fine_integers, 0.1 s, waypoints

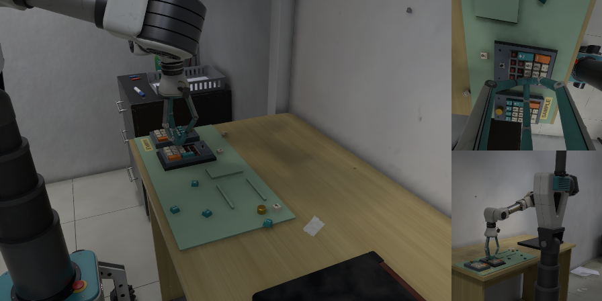R 447 -7 49, 0 -1 -100, -93 37 0, 0, tips 0 -6 199, 5 3 200, -5 2 199. Base. Camera 222 -960 528, 32 82 -47, 93 -37 -2
44660,-731,4924,17563,-25975,38,0,0,-570,19918,458,300,19964,-527,244,19950,0,0,0

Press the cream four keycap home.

44636,-741,4350,17754,-25946,26,0,0,14,19795,-173,-11,19691,72,-137,19701,-44,33,3
